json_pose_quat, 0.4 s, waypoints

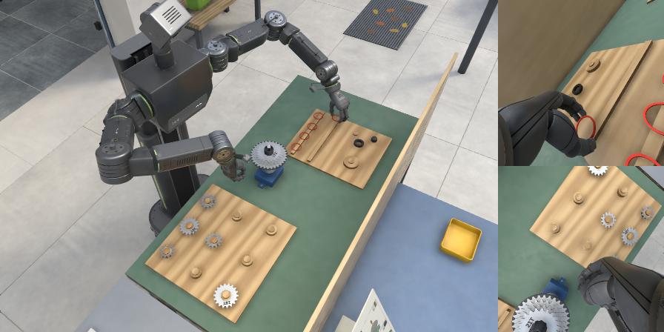R 454 -41 197, -2 82 -57, 1 -57 -82, 1, tips 18 55 92, 17 69 105, 3 70 105, -8 27 57, -17 28 51. L 478 488 50, 3 0 -100, -98 19 -3, 37, tips 13 -14 104, 20 -64 105, 5 -64 105, -8 -35 51, -18 -33 46. Base. Camera 1067 -626 1259, -45 44 -78, 74 67 -4
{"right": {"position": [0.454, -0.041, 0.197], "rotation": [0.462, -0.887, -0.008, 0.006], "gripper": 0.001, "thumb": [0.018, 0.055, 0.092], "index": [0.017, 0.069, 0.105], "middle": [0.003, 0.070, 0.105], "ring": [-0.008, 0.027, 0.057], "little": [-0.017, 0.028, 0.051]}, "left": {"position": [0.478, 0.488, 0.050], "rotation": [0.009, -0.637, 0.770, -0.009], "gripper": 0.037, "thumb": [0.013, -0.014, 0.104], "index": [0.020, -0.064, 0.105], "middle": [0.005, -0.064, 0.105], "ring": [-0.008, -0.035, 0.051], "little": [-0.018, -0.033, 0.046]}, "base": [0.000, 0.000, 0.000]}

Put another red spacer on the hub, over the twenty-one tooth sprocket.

{"right": {"position": [0.453, -0.041, 0.197], "rotation": [0.463, -0.886, -0.008, 0.005], "gripper": 0.000, "thumb": [0.017, 0.055, 0.092], "index": [0.018, 0.068, 0.105], "middle": [0.003, 0.069, 0.105], "little": [-0.016, 0.028, 0.052]}, "left": {"position": [0.466, 0.361, 0.115], "rotation": [0.006, -0.498, 0.867, -0.004], "gripper": 0.023, "thumb": [0.013, -0.020, 0.104], "index": [0.020, -0.062, 0.105], "middle": [0.005, -0.061, 0.104]}}
